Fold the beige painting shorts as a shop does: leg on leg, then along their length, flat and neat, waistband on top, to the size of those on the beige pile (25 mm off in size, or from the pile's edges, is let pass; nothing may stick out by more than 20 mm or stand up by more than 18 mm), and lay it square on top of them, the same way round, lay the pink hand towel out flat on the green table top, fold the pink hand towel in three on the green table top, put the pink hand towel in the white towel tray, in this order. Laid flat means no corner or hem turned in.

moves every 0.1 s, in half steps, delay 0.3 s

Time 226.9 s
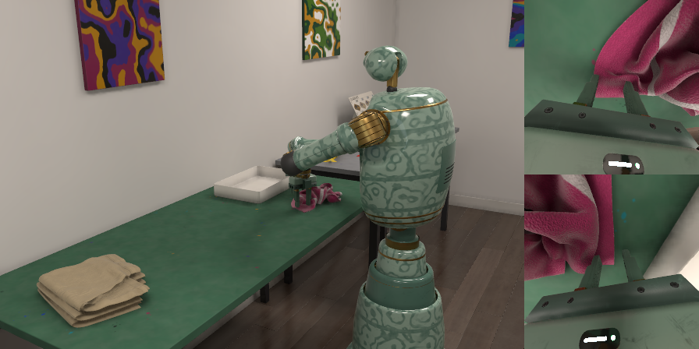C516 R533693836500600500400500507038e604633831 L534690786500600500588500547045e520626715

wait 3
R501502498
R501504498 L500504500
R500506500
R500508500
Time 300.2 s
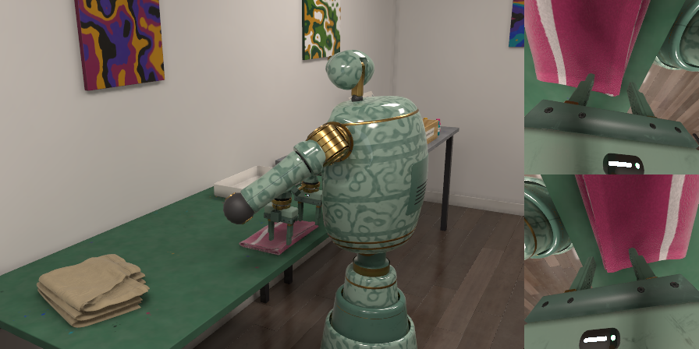C516 R535688724496600502415495552060e578641782 L506687679495600502585505448059e475632613

R500502500
hold
L500500500500500500500
hold
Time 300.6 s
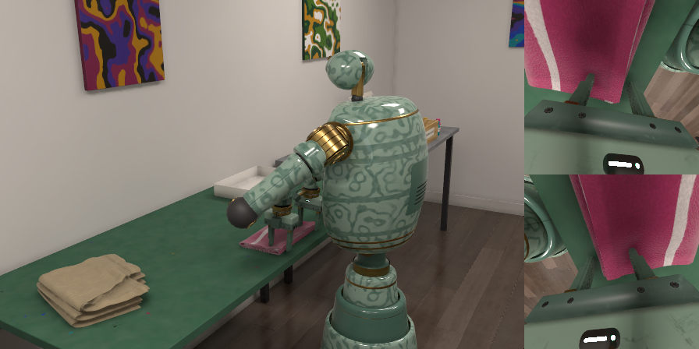C516 R535693724494600503415494552060e581643781 L506691679494600503585507448059e476635612

R500502500 L500502500
hold
R502502501 L500504500
R500504500
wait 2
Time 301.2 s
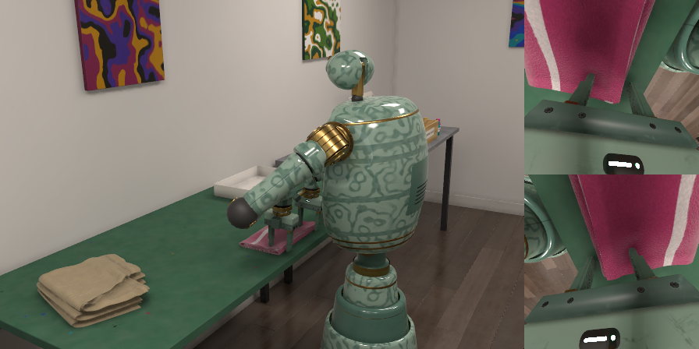C516 R535693724494600503415493552060e581643781 L505692679494600504585507448059e477635612

hold
R500502500501500498496 L500502500500500500496
R496502503 L496502503
R494502504498500499496 L494502504498500499496
R494502504498500499496 L494502504
R494504504500500500496 L494502504498500499496
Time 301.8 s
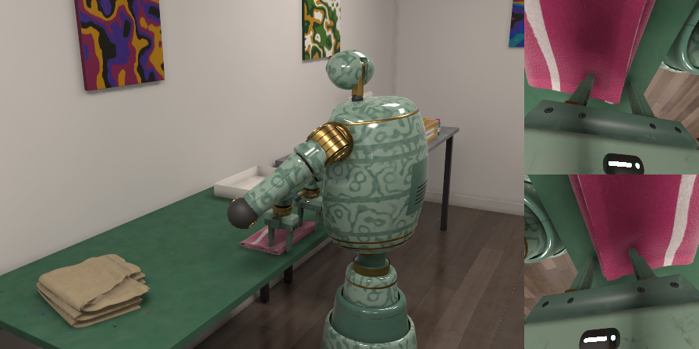C516 R535693724494600504415493552058e581643781 L505692679494600504585508448056e477635612

R494504504501500498496 L492504503
R493502505499502497496 L492504503501500498496
R493504505498502499496 L491504505
R494504504500500500496 L494504504500500500496
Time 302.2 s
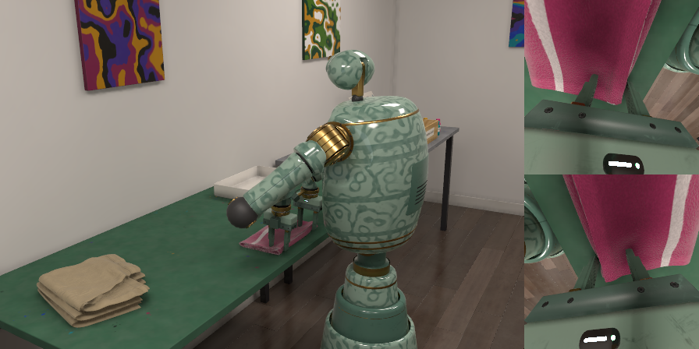C516 R533693725493600503415493552050e580643781 L504692680494600503585507448048e476635612

R496504505501500498496 L494504504
R493504505499500497496 L494504504498500499496
R493504505498500499496 L491504505
R493504505500500500496 L491504505498500499496
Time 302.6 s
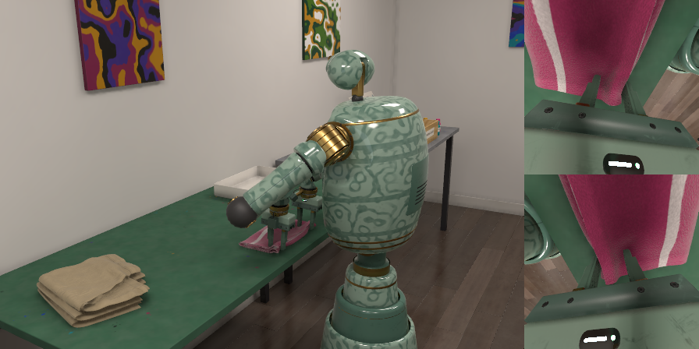C516 R532693726494600504415493553041e580643781 L503692681494600504585508448040e476634612

R493504505501500498496 L492504503
R493506505499500497496 L495504502500500500496
R496504503498500499496 L495506502
R499504502500500500496 L497506501499500497496
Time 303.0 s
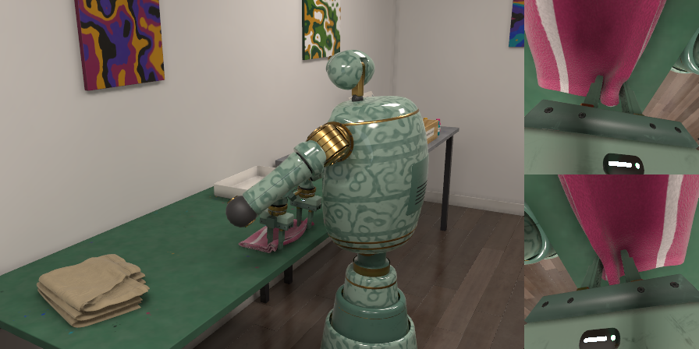C516 R531693727494600503415493553033e579642781 L501692682494600504585507447031e476634613

R502506501501500498496
R502504501501500498496 L501504498498500499496
R503504499498500499496
L501506498500500500496
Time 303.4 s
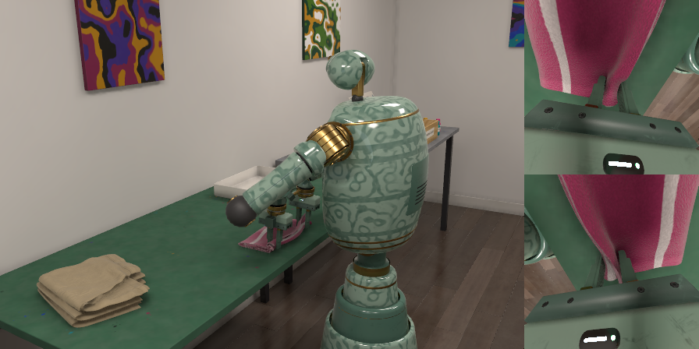C516 R530693728494600503415493552025e579642781 L500692682494600504585507447023e476634613

R503506499499500497496
L501506498499500497496
R502506501501500498496
hold
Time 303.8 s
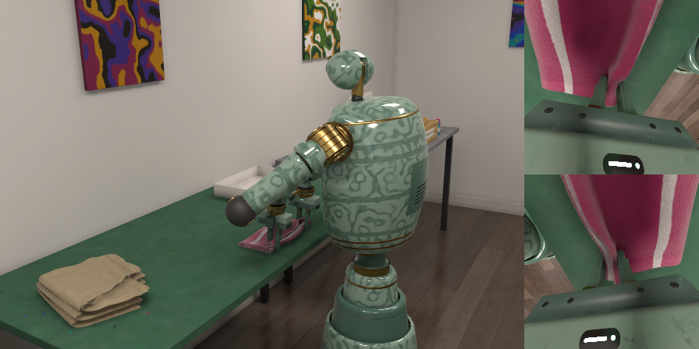C516 R530693728493600503415493552021e579642781 L500692682493600504585508447019e476634613

R503506499499500497496
L501506498498498499496
R502506501498500499505
L501506498499500497505
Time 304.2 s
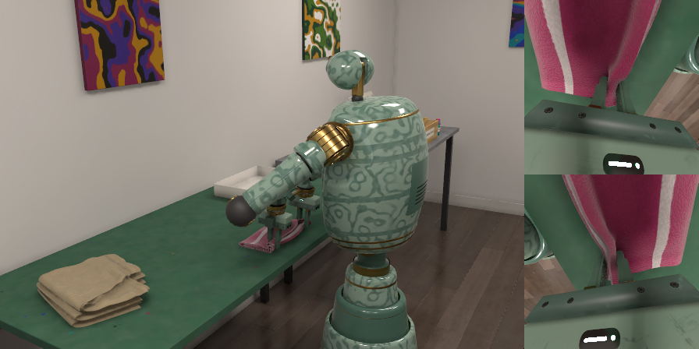C516 R530693728494600504415493552018e579642781 L500692682494600504585507447017e476634613

hold
L501506498
hold
hold
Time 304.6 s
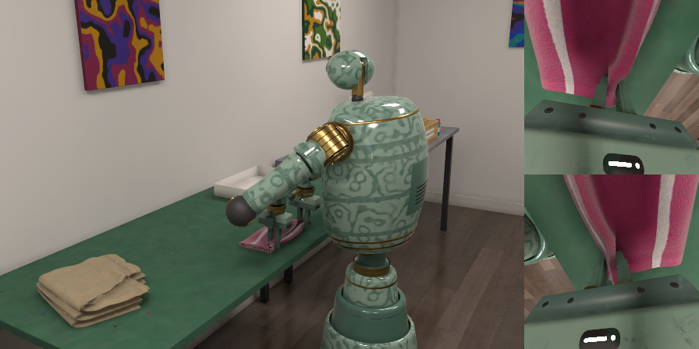C516 R530693728493600503415493552017e579642781 L500692682494600504585507448016e475634613

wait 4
R502496501 L501496498
R502486501500500496500 L501486498
R500482500500500496505 L497480501498500499505
R499478502 L497476501
R499474502501498498500 L497472501498500499505
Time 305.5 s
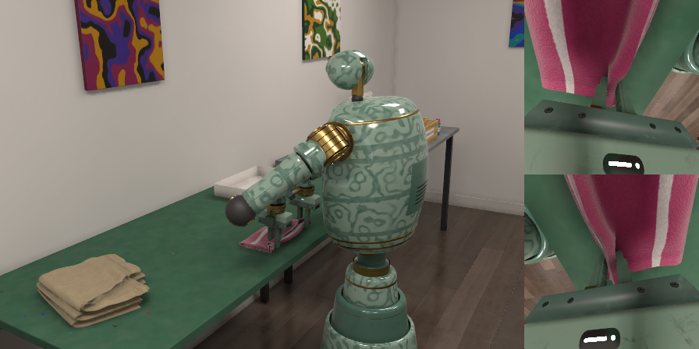C516 R530692728494600503415493553016e579642782 L500691682494600504585507447015e475633613

R497472501501498498505 L495472502
R495470502500500500500 L494470504
R494468504502500501500 L493468505502498501500
R492466507503500504500 L490466506503498504500
